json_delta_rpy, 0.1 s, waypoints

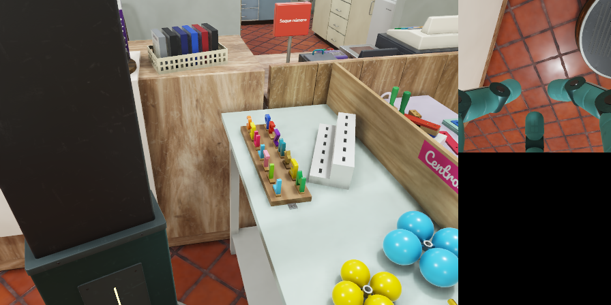R 420 -27 112, 12 6 -99, -92 39 -9, 29, tips 0 -23 153, 20 11 152, -20 11 152. Base. Camera -631 -23 677, 74 -36 -56, -44 -90 -1

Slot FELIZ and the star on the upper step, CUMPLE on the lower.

{"arm": {"position": {"x": 0.8, "y": 1.2, "z": 0.0}, "rotation": {"roll": 0.1, "pitch": 0.0, "yaw": 0.5}, "thumb": {"thumb_x": 0.0, "thumb_y": -0.1, "thumb_z": 0.2}, "index": {"index_x": 0.1, "index_y": 0.6, "index_z": 0.1}, "middle": {"middle_x": -0.1, "middle_y": 0.6, "middle_z": 0.1}}, "base": {"forward": 2.5, "left": 0.0, "turn_left": -0.2}}
